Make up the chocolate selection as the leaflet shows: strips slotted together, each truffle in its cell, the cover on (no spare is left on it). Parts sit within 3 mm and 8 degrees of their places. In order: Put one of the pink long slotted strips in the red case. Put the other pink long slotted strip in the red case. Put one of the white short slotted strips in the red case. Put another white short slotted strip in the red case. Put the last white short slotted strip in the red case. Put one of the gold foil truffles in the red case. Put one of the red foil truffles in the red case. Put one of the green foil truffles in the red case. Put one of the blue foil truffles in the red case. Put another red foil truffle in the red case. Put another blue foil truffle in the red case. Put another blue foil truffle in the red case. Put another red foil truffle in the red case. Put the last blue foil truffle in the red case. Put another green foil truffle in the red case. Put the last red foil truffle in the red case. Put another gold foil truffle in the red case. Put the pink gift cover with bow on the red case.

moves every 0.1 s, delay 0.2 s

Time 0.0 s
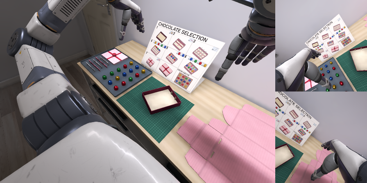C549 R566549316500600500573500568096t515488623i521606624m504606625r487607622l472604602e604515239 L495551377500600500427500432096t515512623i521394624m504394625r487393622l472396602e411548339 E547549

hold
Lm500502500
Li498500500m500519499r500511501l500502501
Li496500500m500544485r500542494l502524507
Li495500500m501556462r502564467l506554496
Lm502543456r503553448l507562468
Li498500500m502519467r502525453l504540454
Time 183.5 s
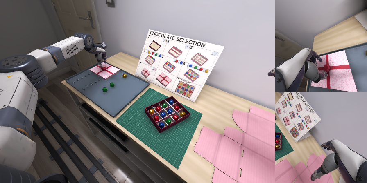C544 R606552310500600500526500597096t515488623i521606624m504606625r487607622l472604602e640540224 L440603426500600500474499403025t515481625i515425626m506457575r490460566l479461559e410552324 E515544

L500512500
L500516500
L500515501
L500514500
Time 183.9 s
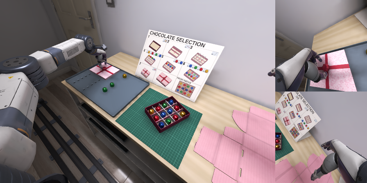C544 R605552310500600500526500597096t515488623i521606624m504606625r487607622l472604602e640540224 L440606426499600500474499403025t515481625i515425626m506457575r490460566l479461559e410553324 E515544

L500511500
L500506500
hold
hold
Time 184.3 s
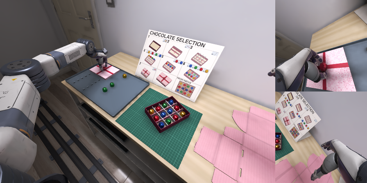C544 R606552310500600500526500597096t515488623i521606624m504606625r487607622l472604602e640540224 L440611426499600500474500403025t515481625i515425626m506457575r490460566l479461559e410556324 E515544

Lt501493500i500505500
hold
Lt500493500i499505500
Lt500495500i500506500
Lt500498499i500503499
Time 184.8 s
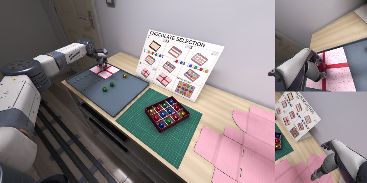C544 R605552310500600500526500597096t515488623i521606624m504606625r487607622l472604602e640540224 L440611426499600500474500403018t515476625i515429626m506457575r490460566l479461559e410556324 E515544

Lt501493498i501508498m500499498r500500499l500500499
Lt501487497i502513497m501500497r500500497l501500497
Lt501485496i502514496
L500499500m500500497r500500497
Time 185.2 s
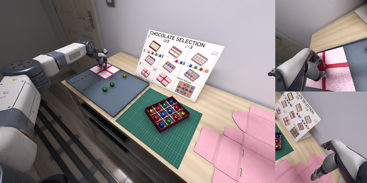C544 R606552310500600500526500597096t515488623i521606624m504606625r487607622l472604602e640540224 L440611426499600500474500403017t515475624i515430625m506456574r490460565l479461559e410556324 E515544

L500492500i501514496m500500497r500500497l501500497
L501482499i501514497m500500497
L505472495500503499500m500500497r500500497e493485498
L510467490500506499500m500500497r500500497l500500498
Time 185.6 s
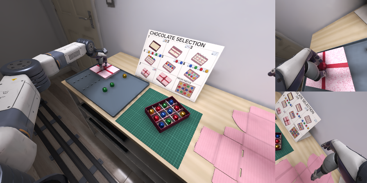C544 R606552310500600500526500597096t515488623i521606624m504606625r487607622l472604602e640540224 L440610426499600500474500403015t515474624i515431625m506457570r490460562l479461555e410556324 E515544

L517471482500512500500
L523478474500517500500m500500497r500499498l500499498
L528487470500520500500
L528494470500520500500
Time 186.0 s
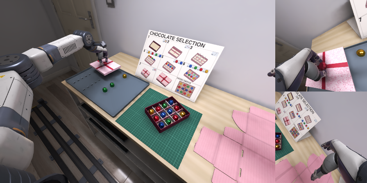C544 R605552310500600500526500597096t515488623i521606624m504606625r487607622l472604602e640540224 L445599421500600500464500407015t515474624i515431625m506457566r491460559l479461553e407551323 E515544

L529499470500520500500m500499498r499499499l500499499
L528501469499520500500e492500494
L528501469499520500500
L528500470499520499500m500499499r500499499l500499499
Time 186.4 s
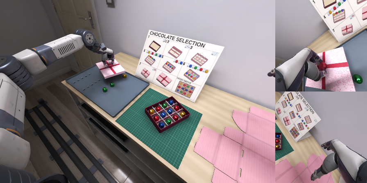C544 R606552310500600500526500597096t515488623i521606624m504606625r487607622l472604602e640540224 L456596409499600501439500420016t515474624i515431625m506456564r490459557l479460552e401551319 E515544

L529500470499520499500
L529501469500520500500
L529501469500520500500
L529500469499520500500e503502502
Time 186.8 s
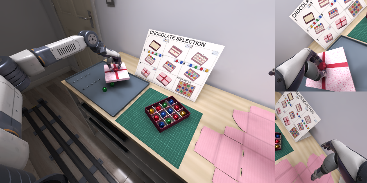C544 R606551310500600500526500597096t515488623i521606624m504606625r487607622l472604602e640540224 L469596395500600500418500443016t515474624i515431625m506455563r490458556l478458551e399551318 E515544

L528500470499520500500e505501503
L529501470499520500500e506501504
L528501470500520499500e507503505
L528500470500520499500e508503505
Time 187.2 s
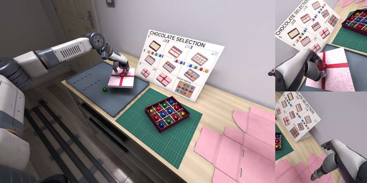C544 R605552310500600500526500597096t515488623i521606624m504606625r487607622l472604602e640540224 L479596384499600500406500465016t515474624i515431625m506455562r490458556l478458551e400552318 E515544

L527500471500519500500e509501506
L526500473499518500500
L520501479499514500500
L513501486499509500500
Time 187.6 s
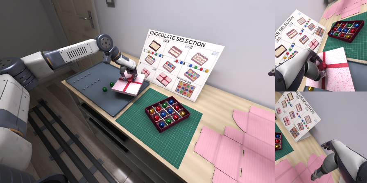C544 R606551310500600500526500597096t515488623i521606624m504606625r487607622l472604602e640540224 L490596372500600501400500491016t515474624i515431625m506455562r490458556l478458551e403553320 E515544

L506500493500504500500
hold
hold
L500500500
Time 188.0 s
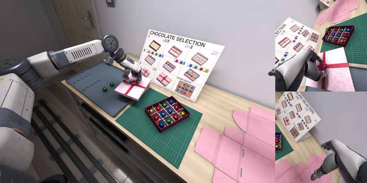C544 R606551310500600500526500597096t515488623i521606624m504606625r487607622l472604602e640540224 L495596367500600500400500502016t515474624i515431625m506455562r490458556l478458551e406553322 E515544

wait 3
L508500493500504499500
L517501484499508499500
L530501473499513498500
L537501467499517498500e521503510
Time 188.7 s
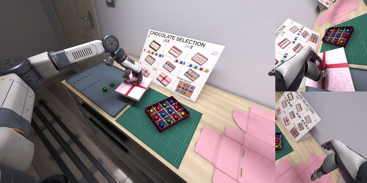C544 R606551310500600500526500597096t515488623i521606624m504606625r487607622l472604602e640540224 L497596366501600500400501505016t515474624i515431625m506455562r490458556l478458551e407553322 E515544

L541500463500519497500e524501511
L542500462499519497500
L542501462499519497500
L542501463499519496500
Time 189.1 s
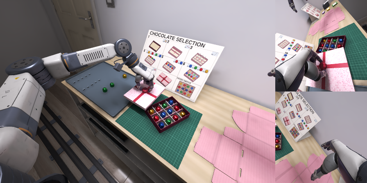C544 R606552310500600500526500597096t515488623i521606624m504606625r487607622l472604602e640540224 L512597352504600499404504528016t515474624i515431625m506455562r490458556l478458551e414555326 E515544

L538501465500518497500
L535501469500516497500e530503507
L526502477500512498500
L518505484500508498500
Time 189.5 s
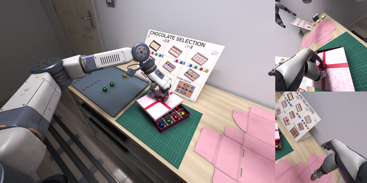C544 R605551310500600500526500597096t515488623i521606624m504606625r487607622l472604602e640540224 L528597338507600497415507552016t515474624i515431625m506455562r490458556l478458551e427558330 E515544

L509508491
L504510496500501499500
L501510499
L501509500
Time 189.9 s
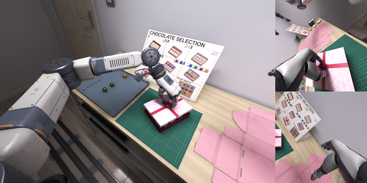C544 R605552310500600500526500597096t515488623i521606624m504606625r487607622l472604602e640540224 L535600332509600496420509560016t515474624i515431625m506455562r490458556l478458551e434559332 E515544

L503506499
L505503498
L505502498501500502500
L504503499502500504500
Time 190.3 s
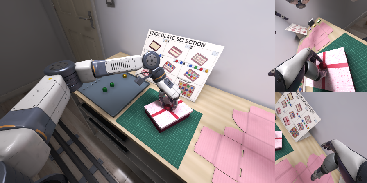C544 R605552310500600500526500597096t515488623i521606624m504606625r487607622l472604602e640540224 L536603331509600496420509560016t515474624i515431625m506455562r490458556l478458551e435561332 E515544

L503505499502500505500
L502506499502500504500
L501507500502500503500
L500507500501500502500
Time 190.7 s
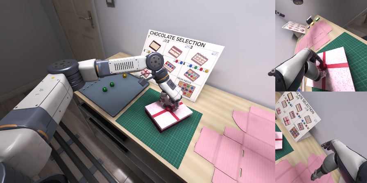C544 R606552310500600500526500597096t515488623i521606624m504606625r487607622l472604602e640540224 L537605331504600498420504560016t515474624i515431625m506455562r490458556l478458551e438560332 E515544

L500505500
hold
hold
hold
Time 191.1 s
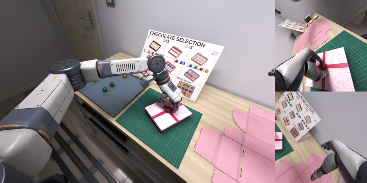C544 R606552310500600500526500597096t515488623i521606624m504606625r487607622l472604602e640540224 L537606331501600499420501560016t515474624i515431625m506455562r490458556l478458551e439560332 E515544

hold
L500500500
Lt499486497i502514496r500499499
hold
hold
L500500500
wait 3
Lt500490498i501510498
Lt500497500i500503500
Lt500501500i500499500
Lt500503500i500497500
Lt500506500i500495500m500500501r500500501
Lt500507500i500494500m500501505r500501502l500501501
Lt500504500i500497500m500501506r500502506l500502505
Lm500500506r500501504l500501504
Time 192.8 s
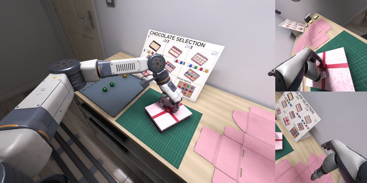C544 R605552310500600500526500597096t515488623i521606624m504606625r487607622l472604602e640540224 L537606331501600499420501560021t515478624i515428625m506455563r490457556l478458551e439560332 E515544

L500498500m500500506r500501506l501501506
L500489500m500501505r500501505
L499478500m500501504r500501505l501501504
L493464500r500500502l500500502
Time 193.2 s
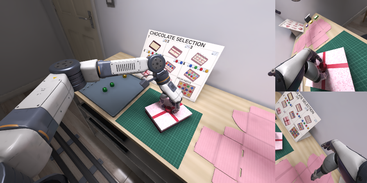C544 R606552310500600500526500597096t515488623i521606624m504606625r487607622l472604602e640540224 L537606331501600499420501560027t514482624i515425625m506456570r490459561l478460555e439560332 E515544

L484457498r500500501
Re500500500 L473455497m500500501l500500501e477476497
L466460496500500501500
L463464496
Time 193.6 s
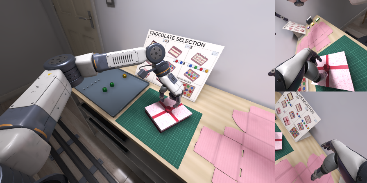C544 R605552310500600500526500597096t515488623i521606624m504606625r487607622l472604602e640540224 L534594331502600500420501560026t514482624i515425625m506457574r490460566l479461559e437555332 E515544

L466469496
L474476497500500501500
L484484498
L492492499
